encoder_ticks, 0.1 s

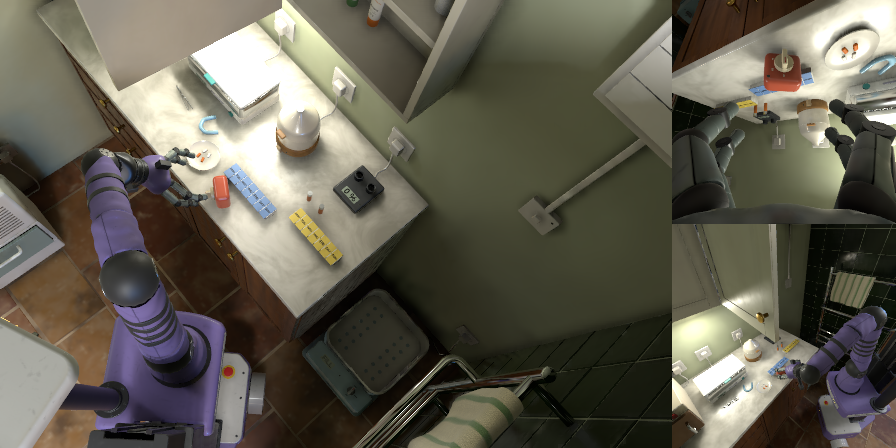R joints -3 7 23 115 -50 71 26, 474 0 164, 27 -64 -72, 92 39 0, 101, tips 18 -58 146, 18 58 146, -18 58 146, -18 -58 146. Torso joints 403. Camera -68 -240 1460, 33 -9 -94, 6 -99 12
2010,2132,2315,3354,1478,2862,2350,101,18,-58,146,18,58,146,-18,58,146,-18,-58,146,403

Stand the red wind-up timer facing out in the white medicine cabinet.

1972,2211,2306,3366,1398,2914,2499,101,18,-59,146,18,59,146,-18,59,146,-18,-59,146,403
